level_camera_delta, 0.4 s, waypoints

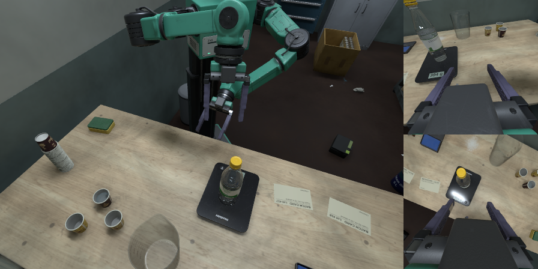R 63 379 409, -2 94 -34, -100 0 5, 80. L 35 574 528, -40 42 -81, -90 0 44, 80. Camera 681, 1 74 67, 100 -1 0

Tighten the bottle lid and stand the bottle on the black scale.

done
